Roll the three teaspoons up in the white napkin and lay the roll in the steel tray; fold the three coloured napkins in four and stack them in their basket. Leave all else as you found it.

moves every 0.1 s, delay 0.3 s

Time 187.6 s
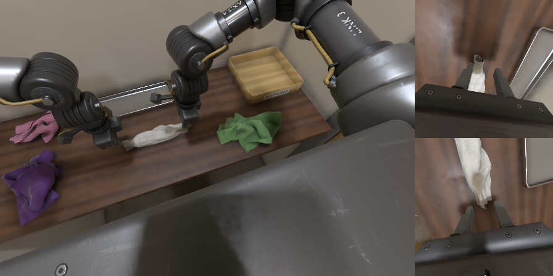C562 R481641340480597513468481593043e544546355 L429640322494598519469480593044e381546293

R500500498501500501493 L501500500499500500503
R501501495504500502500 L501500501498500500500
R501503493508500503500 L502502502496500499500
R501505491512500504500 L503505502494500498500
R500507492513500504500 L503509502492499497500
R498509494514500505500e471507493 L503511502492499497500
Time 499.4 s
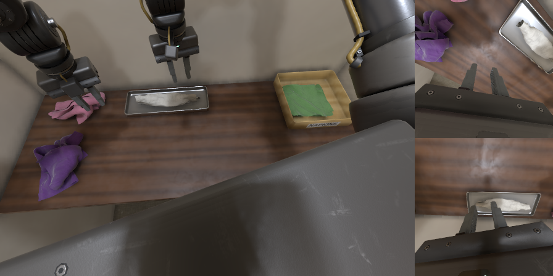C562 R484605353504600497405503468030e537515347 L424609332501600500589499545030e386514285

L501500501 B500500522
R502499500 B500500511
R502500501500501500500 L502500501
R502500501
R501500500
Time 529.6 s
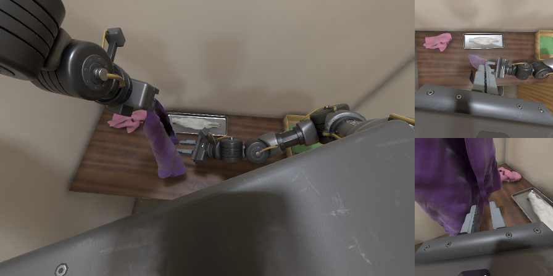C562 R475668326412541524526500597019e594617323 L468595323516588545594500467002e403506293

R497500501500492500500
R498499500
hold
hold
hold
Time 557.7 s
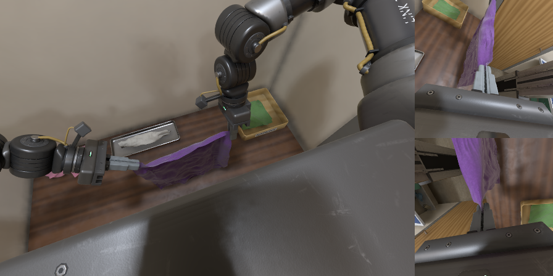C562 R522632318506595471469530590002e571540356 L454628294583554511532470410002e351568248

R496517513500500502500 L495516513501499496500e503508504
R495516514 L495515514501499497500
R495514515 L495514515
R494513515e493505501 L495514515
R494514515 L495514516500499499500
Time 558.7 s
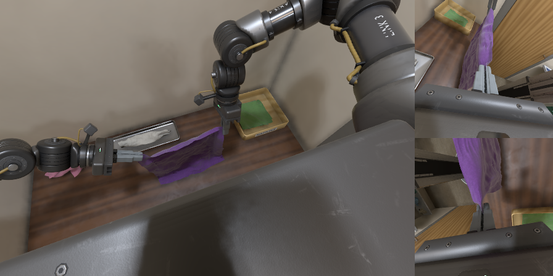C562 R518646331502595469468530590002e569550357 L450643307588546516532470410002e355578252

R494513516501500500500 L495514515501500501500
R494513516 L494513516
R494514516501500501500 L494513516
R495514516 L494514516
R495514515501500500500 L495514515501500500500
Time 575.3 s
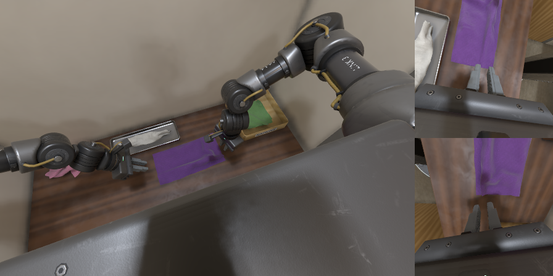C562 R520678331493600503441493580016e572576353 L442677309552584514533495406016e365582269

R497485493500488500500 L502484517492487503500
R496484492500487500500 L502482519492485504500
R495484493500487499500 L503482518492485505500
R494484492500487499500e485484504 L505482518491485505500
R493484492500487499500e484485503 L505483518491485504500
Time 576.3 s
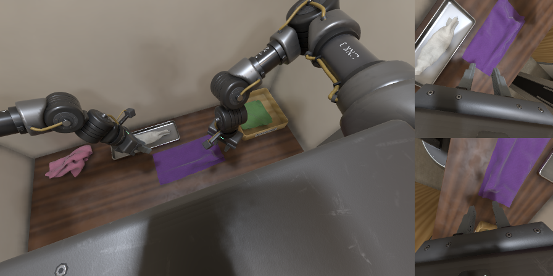C562 R516664325495600501414495551036e562565356 L445662325535593511572481433036e375570286

R490486494500487499500 L510486513491485505500
R489487494500487499500 L511486512491485505500
R489487495500487499500 L511487512492485504500e525486519
R489487495500487499500 L511488510492486504500e524487517
R488487495500487499500 L512488509492485504500
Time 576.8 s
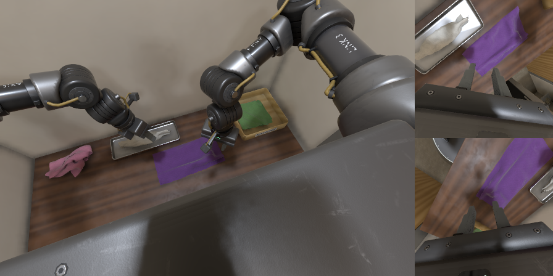C562 R511657322496600501404496529036e554559357 L450654332525597505588479458036e387564296

R488488494500487499500 L513489508491485505500
R486487495500487500500 L514488509492485505500
R486488495500486500500 L516488510492485504500
R485488495500487499500 L516489510492486504500e531489514
R484489494500487499500 L517490509491486504500e535486515
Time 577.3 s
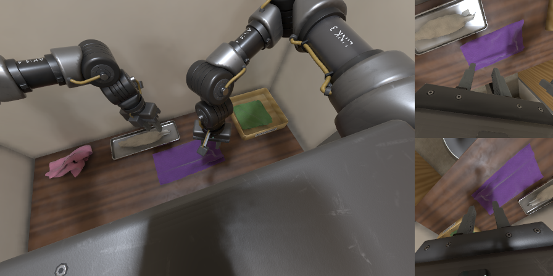C562 R504651319498600500400498506036e546554356 L456648337517598496597482486036e400559304

R483489494500487499500 L518490509491485505500e538487513
R483489494500487499500e480487494 L518490508492485505500e537488511
R483489493500487499500 L520490508492485504500e537488510
R482489493500487500500 L520490508492485504500e539489508
R482491493500487500500 L520492507492486504500e541491506
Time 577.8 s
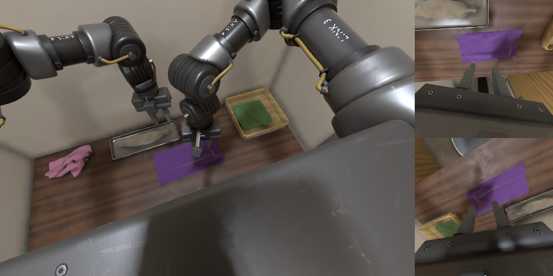C563 R496644316499600500402499482036e536547353 L465642342512598485598490514036e417553311

R484491495500489499500 L518493506493489504500e538493505
R489494496500493499500 L513495504496492503500e526496502
R494497497500496500500 L507498502498495501500e514499501
hold
hold
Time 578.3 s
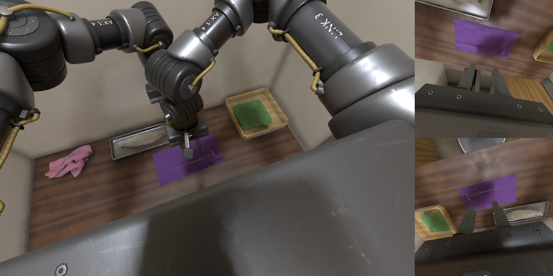C563 R488640313501600500407501463036e527543350 L474639345510596475593499536036e435549313

hold
hold
hold
hold
R500502500e500503499 L500502500e500502499
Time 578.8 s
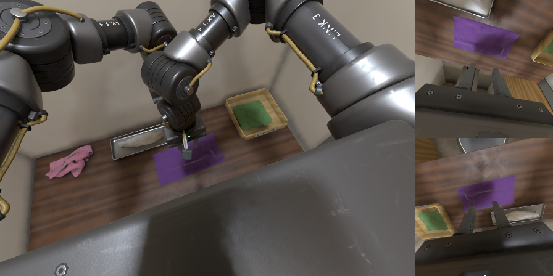C562 R487641313500600500408500462036e527544350 L475640345511596475593499538036e437550313

R500507500e500507500 L500507500e500507499
R500513500e500513499 L499513500e500513500
R500518500e500517499 L499518500e500517500
R500523500e500524499 L500523500e501523500
R500526500e500525500 L500526500e502525501
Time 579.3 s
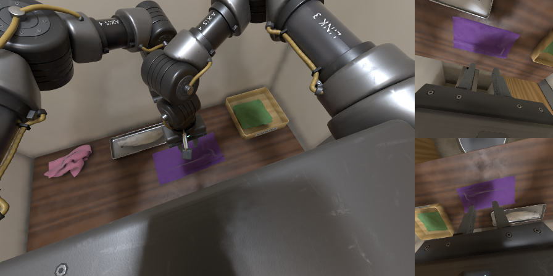C562 R487640313500600500408500462036e527544350 L475640345511596475593499538036e437549313

R500520500e500520500 L500519499e501521500
R500510500e500510499 L500510500e501509500
R500508499e500509499 L500509500e500508499
R500514499e500514499 L501514499e501513500
R500515500e500515499 L500515499e500515499
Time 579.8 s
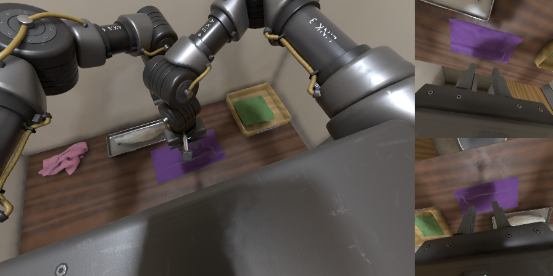C562 R487643313500600500408500462036e527545350 L475642345511596475593499538036e437551313

R500512500e500512499 L500512500e500512499
R500513500e500513500 L500513501e500513499
R500517499e500517499 L500516500e501517499
R500517500e501518499 L500516499e500517499
R500519500e501519499 L500519499e500520500
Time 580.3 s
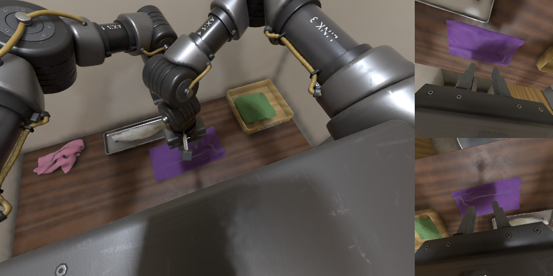C562 R487642313500600500408500462036e527545350 L475641345511596475593499538036e437551313

R500518500e500518499 L500518500e500519500
R500520500e500520499 L500521500e501520500
R500518500e500518499 L500518500e501518500
R501515500e501516499 L500515500e501516500
R500516500e500517499 L500516500e500516499
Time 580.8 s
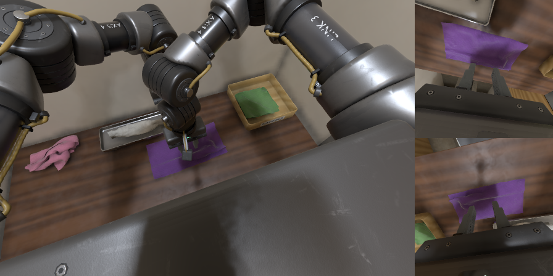C562 R487642313500600500408500462036e527545350 L475641345511596475593499538036e437550313

R500519499e500519499 L500519499e500519499
R500521500e499520499 L500521500e500521500
R500521500e501522500 L499520500
R500521500e500522500 L500521500e500522500
R500518500e500519499 L500519500e501519500
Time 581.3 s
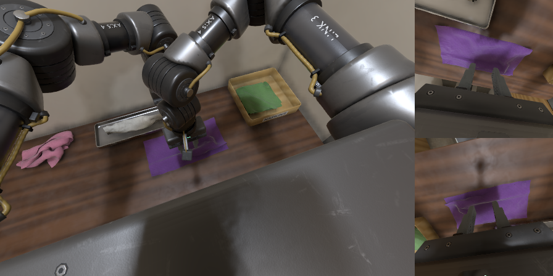C562 R487642313500600500408500462036e526545350 L475641345511596475593499538036e437550313

R500516500e500516499 L500517500e502517501
R500513499e500513499 L500513499e500513499
R500515499e500515499 L500514499e500515500
R500512499e500512499 L500512499e500512499
R500513500e501513499 L500513500e501513500
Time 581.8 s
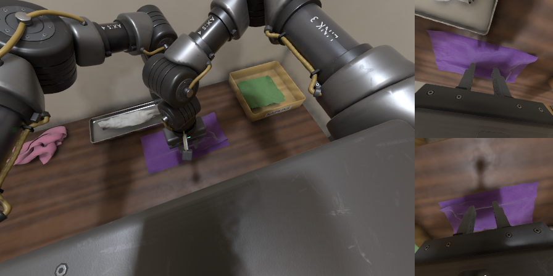C562 R487642313500600500408500462036e526545350 L475641345511596475593499538036e437551313

R500513500e501513499 L500513500e501513500
R500511500e501512499 L500511500e500512499
R500506500e501507499 Le499507499
hold
hold
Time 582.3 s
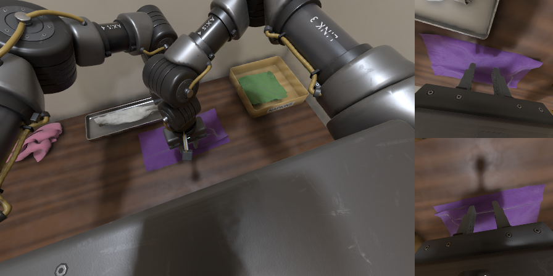C562 R487642313500600500408500462036e527545350 L475641345511596475593499538036e437550313

R500500500
hold
L500501500
R500502500 L500503500
R500506500 L500506500
R501511500 L500512500
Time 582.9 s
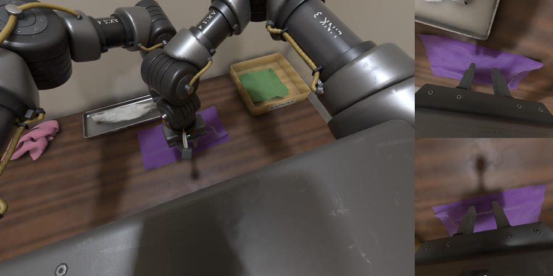C562 R487640313500600500408500462036e527543350 L475639345511596475593499538036e436549313

R501517500500499500500 L500518501500500501500
R500521500500498500500 L500522501
R500523500 L500522501
R500521500 L499521501
R500516499501499501500 L499517501500500500500
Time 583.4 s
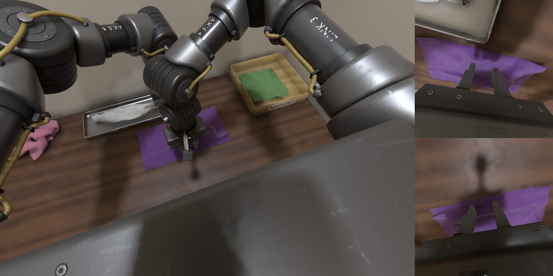C562 R488645313500600500408500461036e526549350 L475644345510596475593500538036e439553313

R500511499 L500511500
R500505500500499500500 L501505500
hold
hold
hold
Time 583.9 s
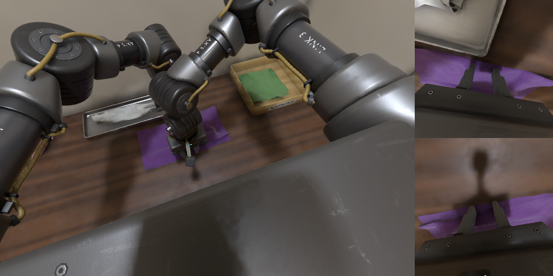C562 R488654313500600500409500459036e526555350 L475653346510596474593500538036e441559313

hold
R500502500 L500502499
R500503500 L500503499
R500503499 L500504499
R500503499 L500504499
hold
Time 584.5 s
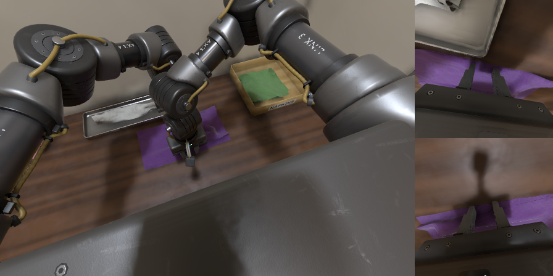C562 R488654313500600500409500459036e526555350 L475653346510596475593500538036e441559313

R500503500
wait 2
R500503500500500500497 L500504499499500500497
hold
R500503500500500500497 L500503499
L500503499500500500497
R500503500499500500497
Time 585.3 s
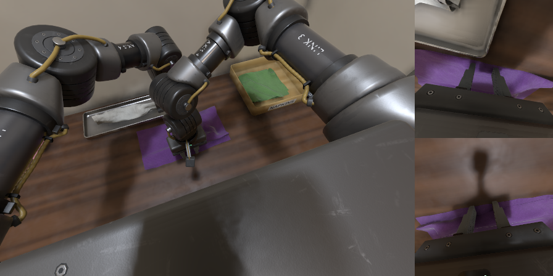C562 R487654314500600500409500459033e526556350 L475653346510596475593500538036e441559313

L500503500499500500497
R500503501500500500497
L500504500500500500497
R501503501500500500497
L499503499500500500497
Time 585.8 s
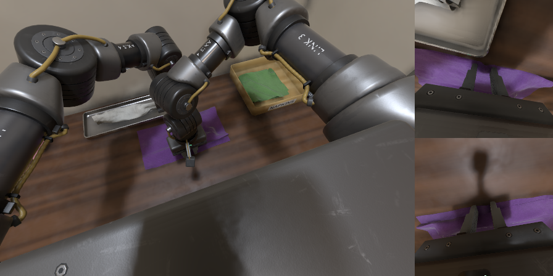C562 R487654313500600500409500459025e526556350 L475653346510596474593500538028e442560313

R500503500500500499497
L500504500499500500497
R500503500500500500497
L500503500500500500497
R501502501499500500497
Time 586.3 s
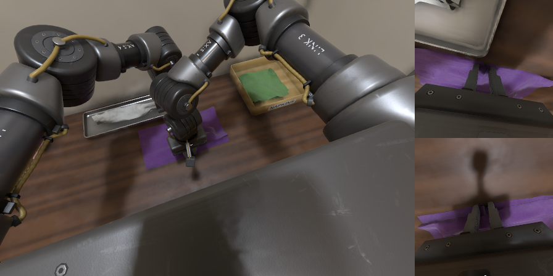C562 R487654313500600500409500459019e525555350 L475653346510596475593500538020e441559313

L500504500500500500497
R500503501500500500497
L500503500500500500497
R500503500500500500497
L500504500500500500497
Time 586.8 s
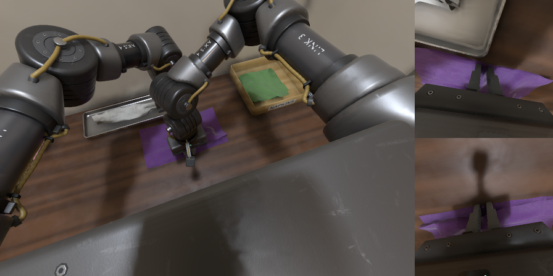C562 R488654314500600500409500459010e526556350 L475653346510596474593500538014e441560313

R500503500500500500497
L500503500500500500497
R501503501
hold
L499504500
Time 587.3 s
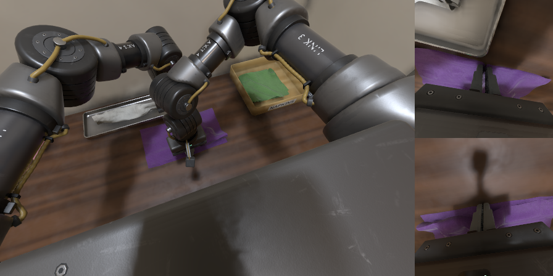C562 R487654313500600500409500459002e526556350 L475653346510596475593500538003e441559314

R501503501500500499508
hold
hold
L499503500
hold
hold
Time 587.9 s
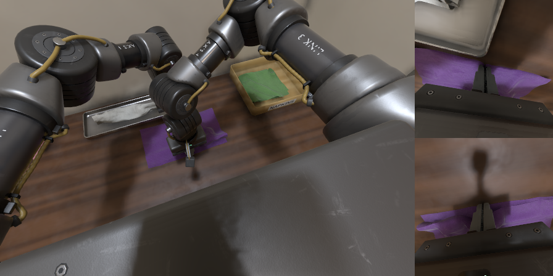C562 R487654313500600500409500459002e526556350 L475653346510596475593500538002e441560314

L499504500
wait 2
R501499501500500500504 L499500500499500500497
R501495501 L499496500
R500489500 L500489500
R500483499 L500484499500500500504
R500480499 L500481499
R500481500 L500481500
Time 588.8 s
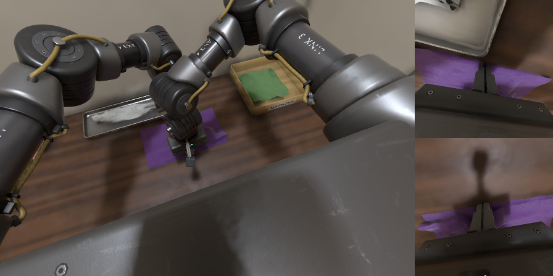C563 R488653313500600500409500459002e526554350 L475652345510596474592500538002e441558313

R500481500 L500482500
R500482500 L500482500
R500481500 L500482500
R499482500 L500482500
R500485500 L500485500
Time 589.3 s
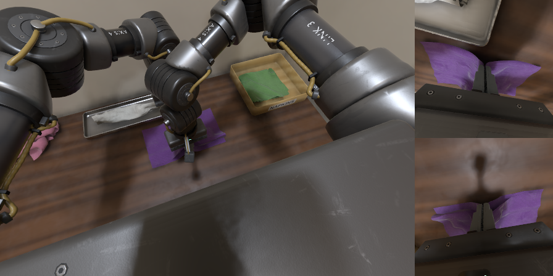C562 R488643313500600500409500459002e527546350 L475643345510596474593500538002e438551313

R500490500 L500490499
R500494500 Le499492500
L500498500
hold
hold
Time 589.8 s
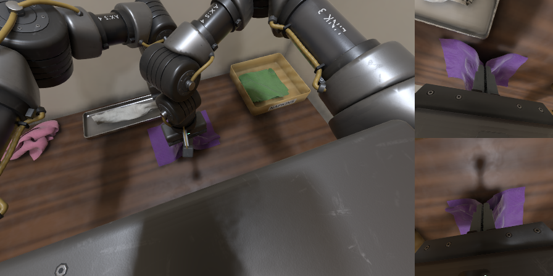C562 R488636313500600500409500459002e528540350 L475636346511596474592500538002e437546313

hold
R500494500 L500494500
R501486500500499500500 L500486500
R501477501500498500500 L500477500500498501500e498480498
R502472501499498500500 L500471500500497501500e498475497
R504469502499497500500 L500468501500497501500
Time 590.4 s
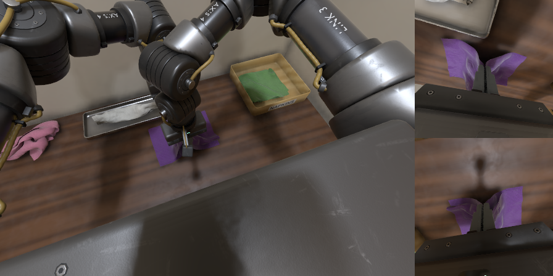C563 R488634313500600500409500459002e528538350 L475634345511596474592500538002e437544313

R505468504499496500500 L500468502500496500500
R507472506499492501500e519475499 L500472502499493500500e500481496
R509476509499489501500 L499476503498489501500e500482496
R512481512498486502500 L500480504498486501500e501486497
R516484516498485502500 L500483506498484502500e501489497
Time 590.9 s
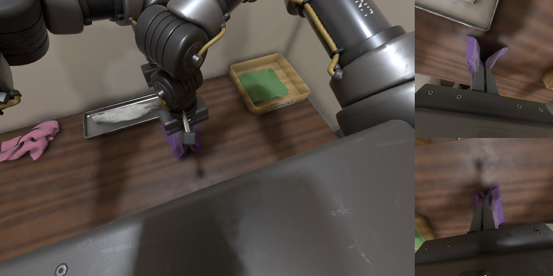C562 R489619315500600499411499454002e535526349 L475620346511596475590501543002e436533311

R518486519498485501500 L500486506498484502500e502492498
R518487519498485501500 L500487506498484502500e500493498
R516488519498484501500 L500488505498484501500
R515490518498484501500 L501489504498484501500
R514491518498484501500 L502491503498484501500e496495498
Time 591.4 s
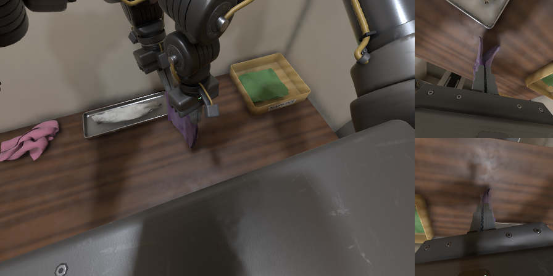C562 R496610322497600496426495433002e551520351 L475610349515596475576505565002e437527310

R514491519498484501500 L502492503498485501500
R513492519498484501500 L502492502498485501500
R512493518498485501500 L503492502498484500500
R512494518498485500500 L502494502498484500500e492497499
R512494519498484500500e511490495 L502495502498484500500e493497499
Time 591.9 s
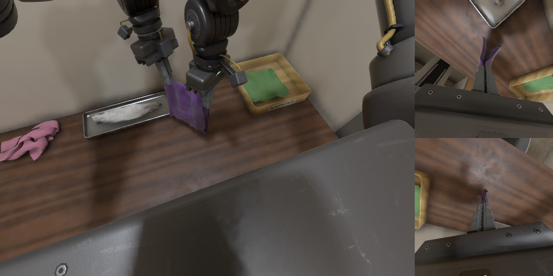C562 R504605332497600491448491415002e565518351 L475605351520595476555509583002e435525309

R511495520498484500500e508486494 L504495501498484500500
R510496520498484500500e505488495 L505496501497484500500
R510497520498484500500e503493497 L505496501497484500500
R510498520498484500500 L506498501498484500500e491500499
R509497520498485500500 L506498501498484500500e491499499
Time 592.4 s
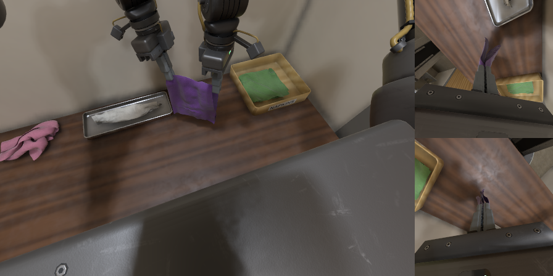C562 R510602342499599487473487405002e570514349 L477602352526594479529513595002e431525309

R508497520498485499500 L506497501498484500500
R507497520498484499500 L507497501498484499500
R507499520498484499500 L508498501498484499500
R507499520498484499500 L508499502497485499500
R507499520498484499500 L509499502498485499500
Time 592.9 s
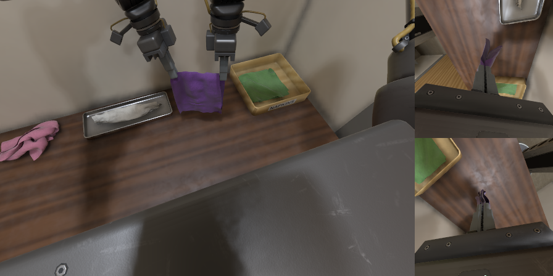C562 R515601352504598483500483401002e569512348 L480601352531594484501517599002e426526309

R506498520498484499500 L510499501498484499500
R505498520498484499500 L510498500498484498500
R504499519498484499500 L510499501498484498500
R504499519498485499500 L510499502498485499500
R503499517499487498500 L510499502498487499500
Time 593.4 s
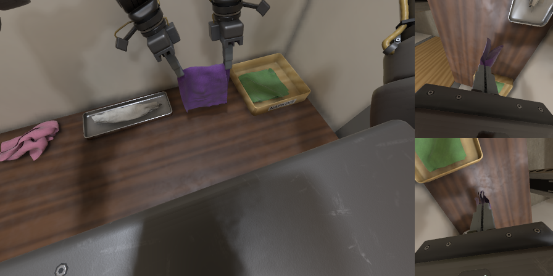C562 R518600362510598481527478406002e562511348 L485600353536593489474521594002e423531309

R503499514499489498500 L510499501499489499500
R502500510500491499500 L507499500499491499500
R501500507500493500500 L504500500500493499500
L502500501
L501500500
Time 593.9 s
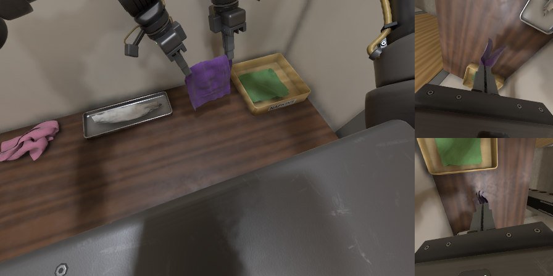C562 R520600371517597481547475415002e554510347 L490600354540591496453524585002e421534310

hold
R500499500
hold
hold
hold
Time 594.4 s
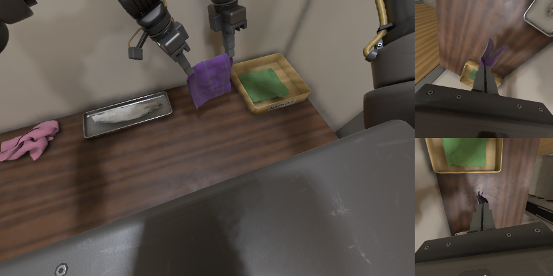C562 R520600372518597482551475418002e553510347 L491600354541591498450525583002e420535310

hold
hold
hold
B500500499
B500500491
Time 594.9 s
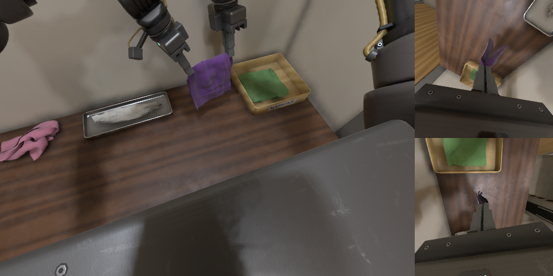C562 R520600372518597482551475418002e553510347 L491600354541591498450525583002e420535310

B500500477
R502500500 L502500500 B500500461
R504500500499500500500 B500500447
L504500500 B500500437
R502500500500500500500 B500500429
B500500424
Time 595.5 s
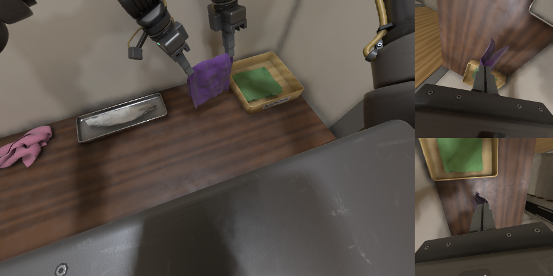C562 R521600372518597482551475418002e556510346 L491600354541591498450525583002e423535312

B500500425
B500500428
L500499500 B500500434
B500500445
B500500458
